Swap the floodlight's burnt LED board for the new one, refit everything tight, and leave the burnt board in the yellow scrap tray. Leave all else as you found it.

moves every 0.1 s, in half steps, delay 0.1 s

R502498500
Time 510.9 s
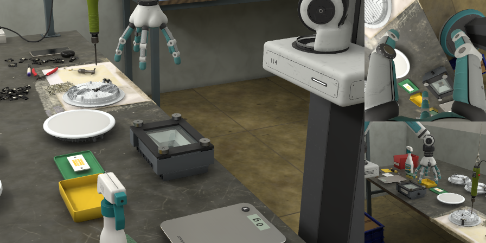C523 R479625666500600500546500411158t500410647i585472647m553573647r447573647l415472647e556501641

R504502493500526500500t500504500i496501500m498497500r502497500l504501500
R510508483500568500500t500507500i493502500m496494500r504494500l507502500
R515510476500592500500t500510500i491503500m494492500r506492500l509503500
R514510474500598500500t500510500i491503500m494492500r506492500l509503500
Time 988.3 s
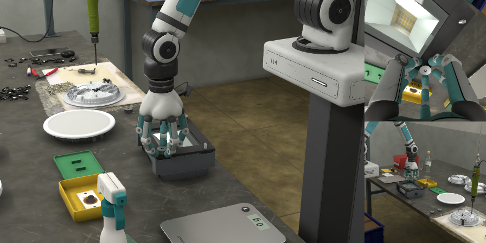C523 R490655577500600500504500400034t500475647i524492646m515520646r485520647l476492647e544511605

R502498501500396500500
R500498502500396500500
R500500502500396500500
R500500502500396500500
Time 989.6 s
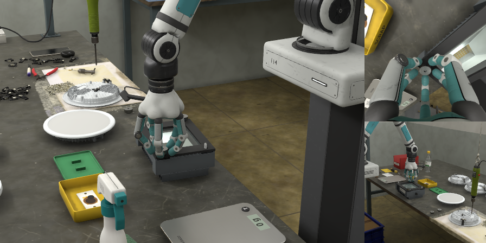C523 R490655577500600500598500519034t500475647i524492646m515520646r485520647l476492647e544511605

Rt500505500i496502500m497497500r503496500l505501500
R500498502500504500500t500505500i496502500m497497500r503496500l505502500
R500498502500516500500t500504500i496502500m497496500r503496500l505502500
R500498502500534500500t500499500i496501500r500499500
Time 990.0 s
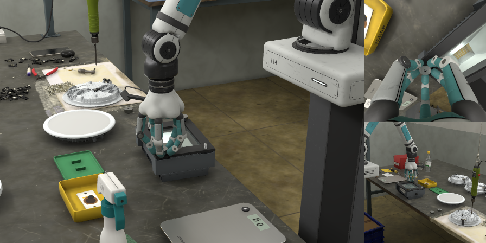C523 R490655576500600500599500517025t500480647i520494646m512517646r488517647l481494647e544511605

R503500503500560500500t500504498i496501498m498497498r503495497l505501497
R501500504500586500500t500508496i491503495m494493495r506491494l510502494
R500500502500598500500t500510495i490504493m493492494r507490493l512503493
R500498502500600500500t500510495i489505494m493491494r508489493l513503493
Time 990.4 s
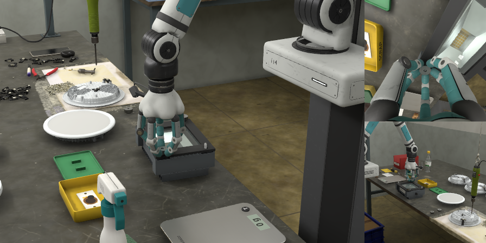C523 R490655577500600500597500474022t500481647i518494646m511515646r489516647l482495647e544511605

R502498501500602500500t500511494i487505492m491490492r509487492l515503492
R502498501500602500500
R502498501500602502500m491490493r508488492l514503492
R500498502500602502500
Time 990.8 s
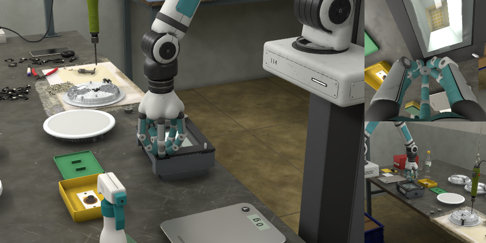C523 R490656576500600500551500414020t500482646i517494646m511515646r489515646l483494646e544511605

R500498502500602500500
R500498502498602500500
R500498502498602500500
R500496502500602500500
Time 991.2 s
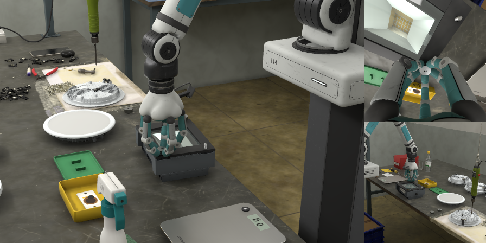C523 R490656577500600500486500401020t500482646i517495646m511515646r489514646l483494646e544511605

R500498502500602500500
R500498502500602500500
R500496502500602500500
R500498502500600500500
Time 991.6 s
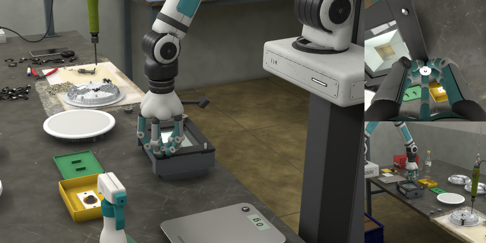C523 R490656577500600500415500447020t500482646i518495646m511515646r489514646l483494646e544511605

R500498502498600500500
R500496502498602500500
R500496502500602500500t500509495i489503494m492492494r508490494l512503494
R500498502500586500500t500508496i491502495m493494495r506492495l509501495
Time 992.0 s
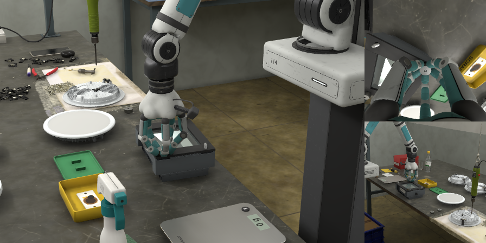C523 R490656577500600500402500520021t500482646i517494646m511515646r489515646l483495646e544511605

R500498502500568500500l510501495
R500498502500558500500i492504496m492495496l510500495
R500498502500554502500r505490495l511500495
R500496502500554502500t500510495i490506494m490494494r505489493l513499493
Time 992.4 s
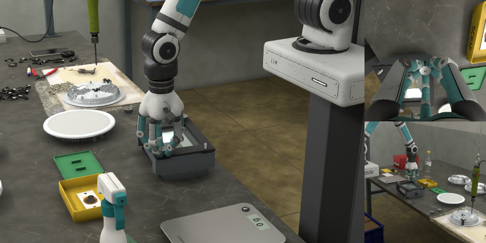C523 R490656576500600500428500569021t500482646i517493646m512514646r490516646l482496646e544511605

R500498502500556500500t500511494i489507493m489492493r506487492l515499492
R500498502500556500500i488508493m488492493
R500496502500556500500
R500496502498556500500i489508493r505486493l516498492
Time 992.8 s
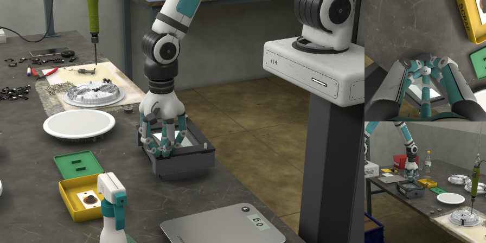C523 R490656576500600500457500590020t500482646i517493645m512514645r491516646l483496646e544511604

R501496504498556500500m487492493r504486493l516497492
R500496502500556500500
R500498502500556500500i490511493m489492493r503486493l516496492
R500498502500556500500
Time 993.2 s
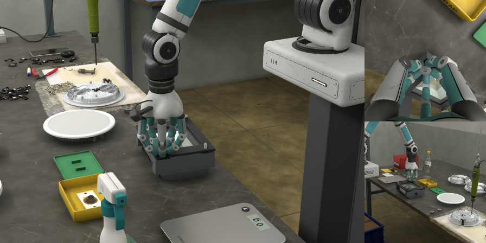C523 R490656577500600500503500600020t500482646i516491646m511515646r492516646l483496646e544511605

R501496504500556500500i491513493r501484493l514501493
R501498504500556500500
R501498504500556500500i491514493r500483493l514502493
R501498504500538500500
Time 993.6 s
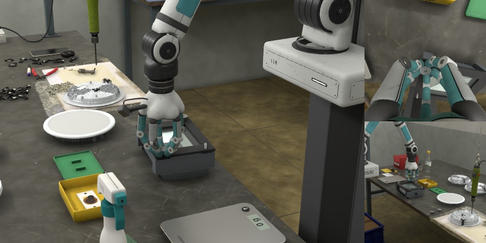C523 R490656576500600500543500590020t500482646i516491645m512514646r492517646l484493646e544511605

R502498501500516500500r499481492
R502498501i490508494m488494494l517500491
hold
Rt500509496i491506495m489494495r505488494l514501493
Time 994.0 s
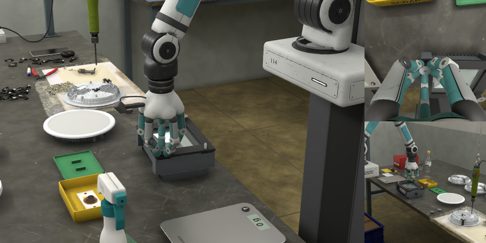C523 R490656576500600500557500582020t500482646i517496645m512514645r488514646l482494646e544511605

Rt500504499i496503498m495498498r503496498l506500498
Rt500499500i500500499m500500499r501501500l499500500
Ri501500500m500501500r500501500
Rt500499499
Ri501501500m500501500r499500500l499499500
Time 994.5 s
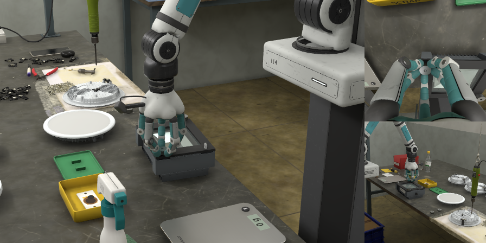C523 R490655576500600500558500582024t500480647i519495646m514514646r487515647l481495647e544511605

Rt500498500i502500500m501502500r498502500l498498500
Rt500496499i504499499m502504499r497503499l496497499
Rt500496500l497498500
Ri502499500m501502500r499503500l497499500
R500496502i501499501m500502501r500503501
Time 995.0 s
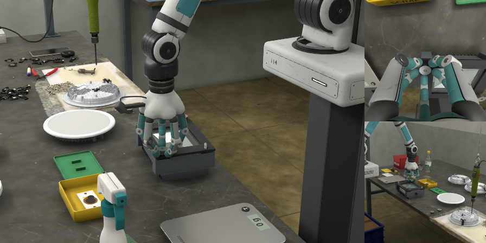C523 R490656577500600500558500582031t500476646i523494645m515518645r484517646l478492646e544511605

R500482502i501499501
R500464502i501499501r501502500
R499462513500492500500
R496474526500482500500m500501500
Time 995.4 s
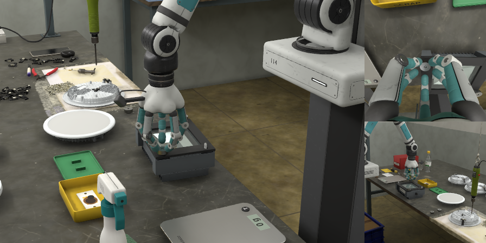C523 R490651577500600500557500582033t500475646i524493646m515520646r485520646l476492646e546509606

R488484544500472500500i500499500
R483490564500462500500
R479492581500450500500
R476496594500442500500
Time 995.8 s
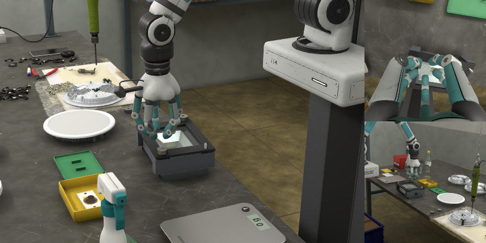C523 R487648588500600500535500594034t500475646i524492646m515520646r485520646l476492646e548507611

R473498601500438500500
R474498603500436500500
R474498603500436502500
R474498603502436501500
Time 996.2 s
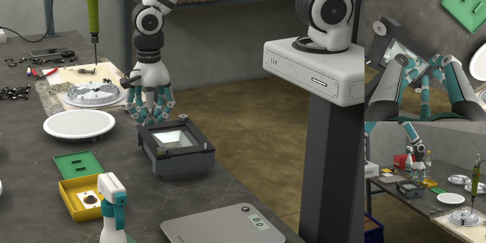C523 R482647607500600499495501600034t500475646i524492646m515520646r485520646l476492646e545506620

R474498603502436500500
R474500603502436500500
R473500601500436502500
R473498601500436500500
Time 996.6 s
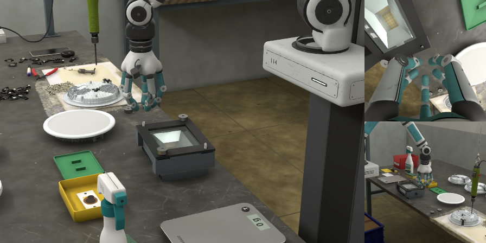C523 R475647632500600500444500583034t500475646i524492646m515520646r485520646l476492646e542508630

R473498601502436500500
R473498601502434501500
R475498601500436502500
R473498601500436500500
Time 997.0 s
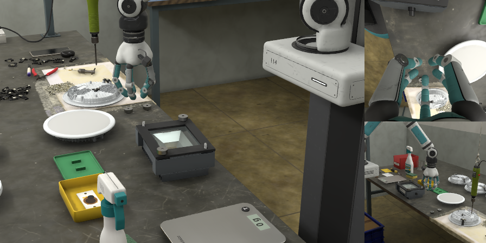C523 R468647654500600500412500547034t500475646i524492646m515520646r485520646l476492646e538511639

R473502601502436500500
R474508597502438501500
R479520585500442502500
R484534570500448500500
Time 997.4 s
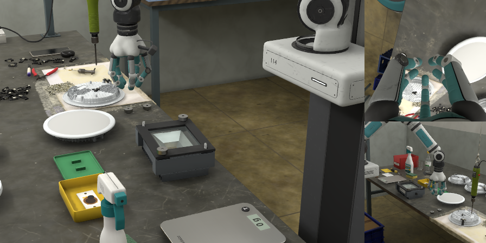C523 R462649676500600500400500501034t500475646i524492646m515520646r485520646l476492646e534517649

R488544546502456500500
R494546526502464501500
R499540513500472502500
R501530504500480502500
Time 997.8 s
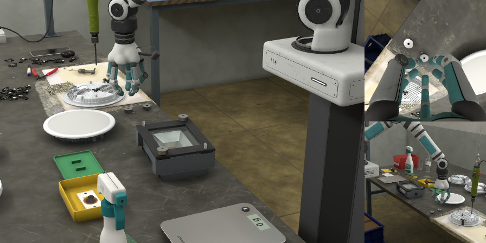C523 R460659686500600500405500470034t500475646i524492646m515520646r485520646l476492646e528525656

R502516500500490502500
hold
hold
R504496499502500500500
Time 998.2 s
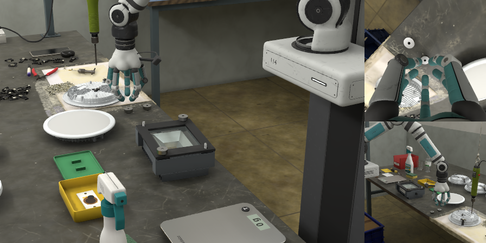C523 R460662686500600500407500464034t500475646i524492646m515520646r485520646l476492646e527528657

hold
R502498500
hold
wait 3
R504518499
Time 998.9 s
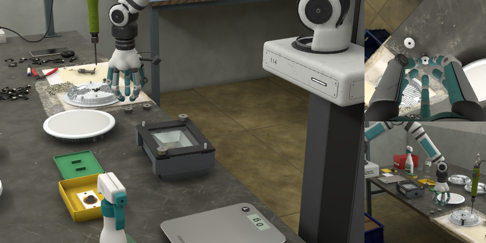C523 R460662686500600500407500464034t500475646i524492646m515520646r485520646l476492646e526528657

R506536499
R506540499
R504536499
R502528500
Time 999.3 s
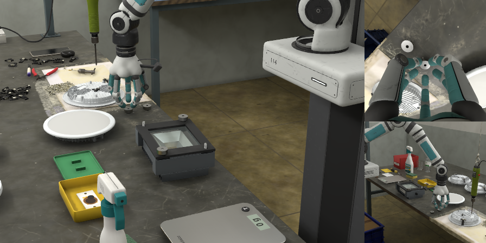C523 R460669686500600500407500464034t500475646i524492646m515520646r485520646l476492646e524531658

R502518500
R502508500
hold
hold
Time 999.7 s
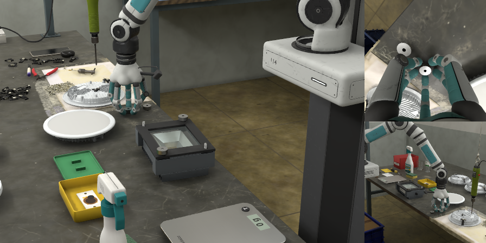C523 R460674686500600500407500464034t500475646i524492646m515520646r485520646l476492646e522535659

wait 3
R503496497
hold
R503498497
hold
hold
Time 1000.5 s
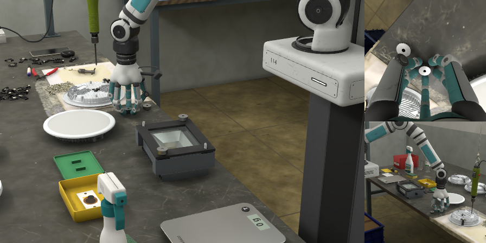C523 R460673685500600500407500464034t500475646i524492646m515520646r485520646l476492646e522534659

Rt500501500i499501500r501499500l501501500
Rt500504500i496502500m497497500r503497500l504502500
Rm495494500
Rt500504500i495501500m497497500r503496500l504501500
Rt500504500i495501500m497496500r502496500l505501500
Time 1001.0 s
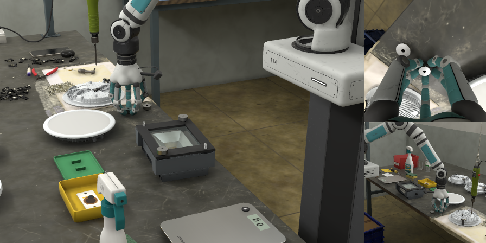C523 R460674685500600500407500464027t500479646i521494647m512517646r488518646l479494647e522534659

Rt500504500i495501500m498497500r502496500l505501500
Rt500501499i497501498m499498499r501497498l503501498
Rt500504497i494502496m496494496r504493496l507502496
Rt500506496i492503494m495493494r506492494l509503494
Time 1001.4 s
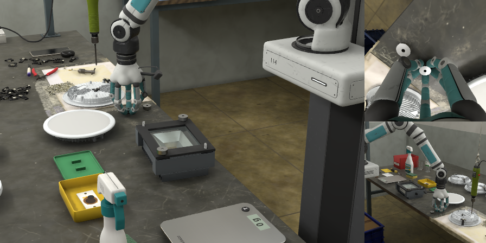C523 R460673685500600500407500464023t500480647i518494647m511515647r489516647l481494647e522534659

Ri492502496m495494496r505493495l508503495
hold
Rr504493496
hold
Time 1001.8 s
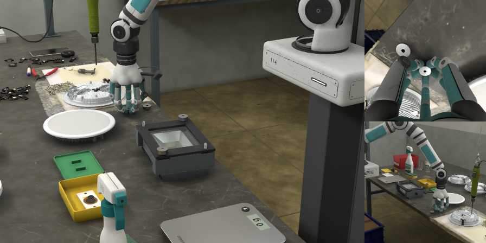C523 R460674685500600500407500464021t500481646i517494646m511515645r489516646l482494646e522534659

R502494500
R502484500
R504472499
R504460499
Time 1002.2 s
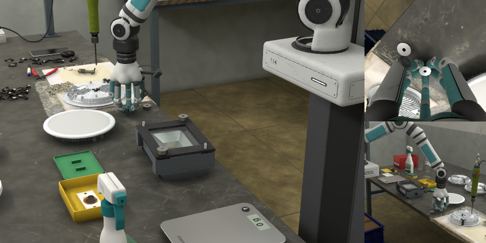C523 R460672685500600500407500464021t500481646i517494646m511515645r489516646l482494646e523534659

R502450500498494500500
R504434493498464500500
R506418482500432500500
R510422465500420500500
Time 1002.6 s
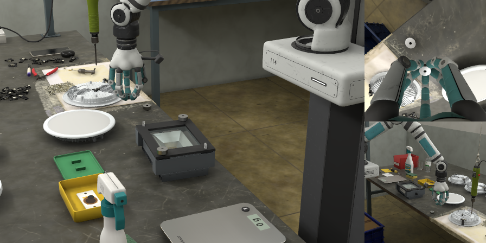C523 R461659684500600500415500447021t500481646i517494646m511515645r489516646l482494646e527527657

R514438447500420500500t500507496i491502495m494493495r505491495l509504495
R520456429500418500500t500508496i489503494m494491494r506490494l510505494
R522472414500412500500m493491494r507490494l511505494
R524486406500408500500
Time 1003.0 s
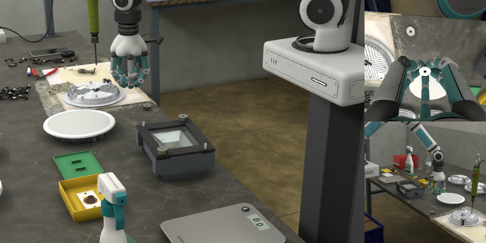C523 R464647671500600500463500407021t500481645i517495645m511514645r489516646l482494645e535516649

R525492401500408500500l511504494
R525494401500408500500
R528494403500406500500
R526494405498408499500
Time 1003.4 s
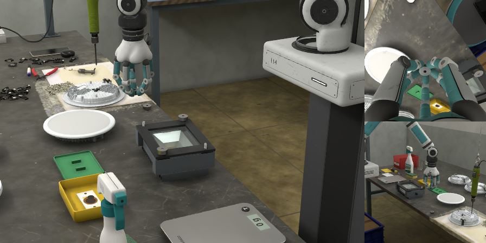C523 R469646650500600501532501405021t500481645i517494645m511514645r489516645l482494645e539511639

R525494408498412499500
R523494416498418500500
R521494425500428500500
R518496438500440500500
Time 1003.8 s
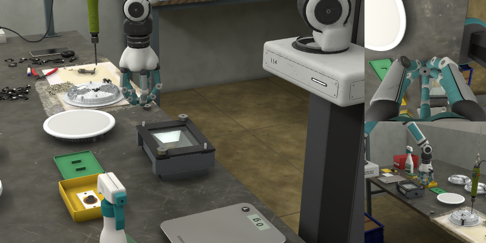C523 R474645630500600500583500444021t500481645i517494645m511514645r489516645l482494645e543507631

R513496450498450500500
R511496460498462500500
R509496471498472500500
R505498486t500507496i491502495m494494496r505491495l509503495
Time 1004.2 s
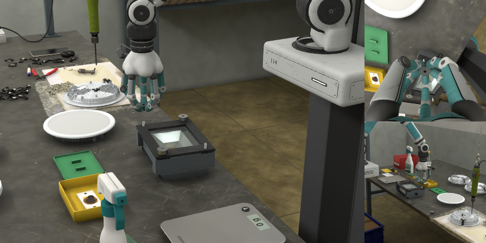C523 R477645619500600500597500476021t500481645i517494645m511514645r489516645l482494645e545506626

Rt500505498i493501497m495495498r503493497l507502497
R500498502500500500500
Rm496495497
Rr505493496l508503496
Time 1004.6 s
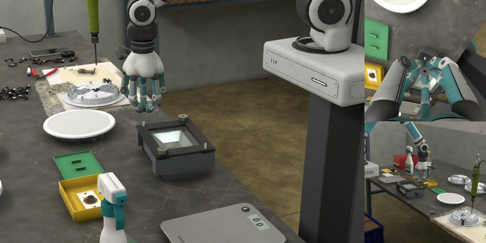C523 R477645618500600500598500480022t500481646i517494646m510515646r489516646l482494646e545506625

hold
hold
hold
R500500502
hold
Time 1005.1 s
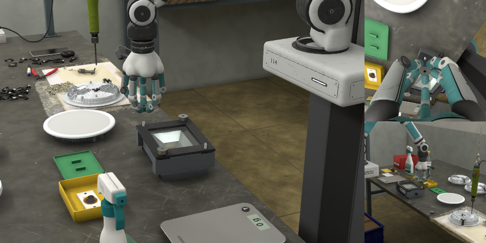C523 R477645618500600500598500480022t500481646i517494646m510515646r489516646l482494646e545506625

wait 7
R500500502
R501504504
R501506504
R501506504
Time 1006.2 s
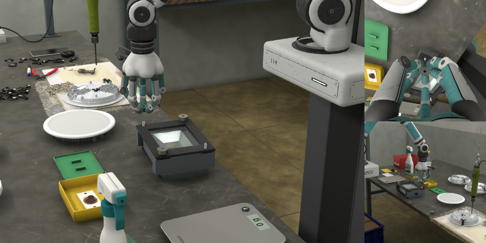C523 R477645619500600500598500480022t500481646i517494646m510515646r489516646l482494646e544506625

R501508504
R499508504t500506497i494501497r504493496l508504496
R499508502
R500508502
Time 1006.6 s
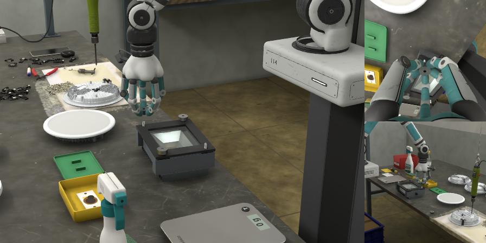C523 R477647619500600500598500480022t500481646i517494646m510515646r489516646l482494646e543507625

R502508501
R502508501
R502510501
R502510501
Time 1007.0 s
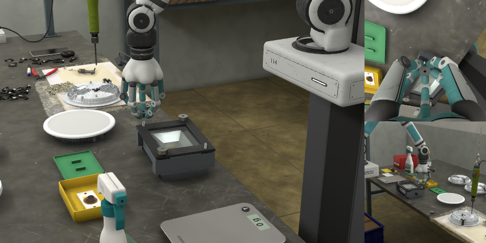C523 R477649619500600500598500480022t500481646i517494646m510515646r489516646l482494646e541508625

R502508501
R500508500
R500508500
R502510501
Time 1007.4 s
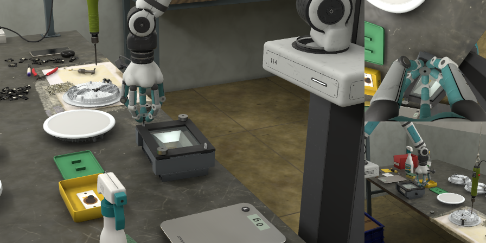C523 R477652619500600500598500480022t500481646i517494646m510515646r489516646l482494646e540509625

R502510501
R502508501
R502506501
hold
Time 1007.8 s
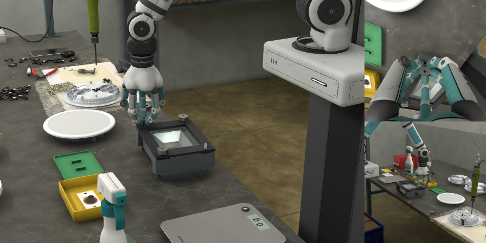C523 R477654619500600500598500480021t500481646i517494646m510515646r489516646l482494646e538511625

hold
Rt500507496i493502496m495493496r505492495l509504495
Rt500508495i491502495m494492495r506491494l511504494
R502498501500506500500t500509495i490502495m494491494r507490493l512505493
R500498502500522500500r507490494
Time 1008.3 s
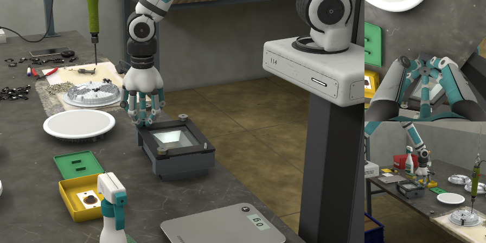C523 R477655619500600500598500480021t500481645i517494645m510514645r489515646l482494646e538511625

R500498500500546500500
R500498500500576500500i491504496m493493495l512503494
R500498502500596500500t500507496i493504496m493495496r505490495l511501495
R500498502500602500500t500508496i492504495m492494495l512501494
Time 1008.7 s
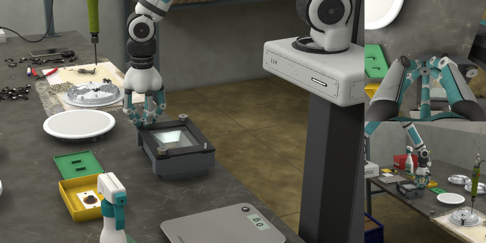C523 R477655619500600500580500440021t500482645i516493646m512514645r490516646l482495646e538511625

R500498502500604500500i491504495m491493495r505488494
R500498502500604500500m492492494l512502494
R500498502500604500500r506489493
R500498502500604500500
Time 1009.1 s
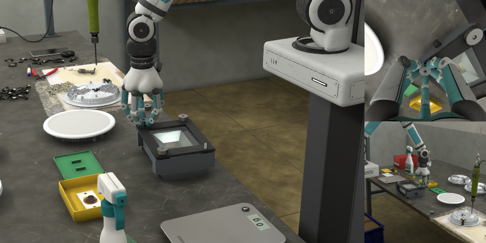C523 R477655619500600500514500401021t500482645i517495645m511515645r489516646l482494646e538511625

R500498502500604500500
R500498502500604500500
R500498502500604500500
R500498502500604500500
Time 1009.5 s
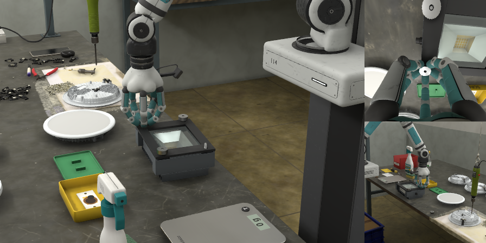C523 R477655619500600500440500420021t500482645i517495646m511515645r489515645l483494645e538511625

R500498502500602500500
R500498502500602500500
R501498504500604500500
R501498504500604500500
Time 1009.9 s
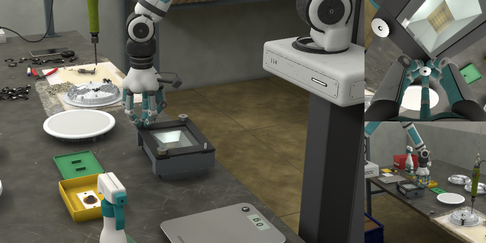C523 R476655619500600500401500486021t500482645i517495646m511515645r489515645l483494645e538511625

R501498504500604500500
R503498503500604500500
R502498501500604500500i490502495r506490495l511504494
R502500501500604500500
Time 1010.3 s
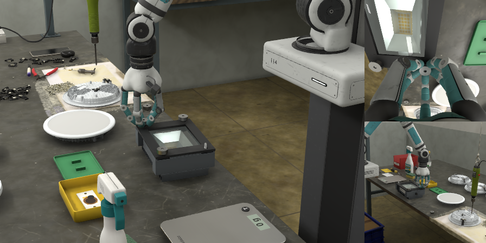C523 R476655619500600500420500560021t500481645i517494646m511514645r489515645l483494645e538511625

R503500503500604500500
R503498503500604500500
R502498501500604500500
R502500501500604500500
